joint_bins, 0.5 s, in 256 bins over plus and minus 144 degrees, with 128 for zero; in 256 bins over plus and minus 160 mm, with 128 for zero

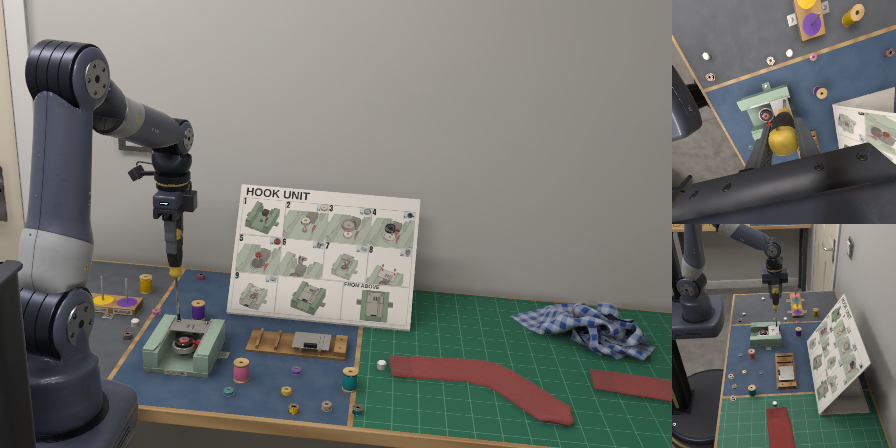R joints 12 19 94 0 67 78, 442 -85 224, 0 -1 -100, 100 -1 0, 31. Torso joints 547. Base. Camera -907 -490 814, 93 6 -36, 8 -99 6

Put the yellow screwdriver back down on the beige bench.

127 127 124 127 133 130 50 128 128 128 128
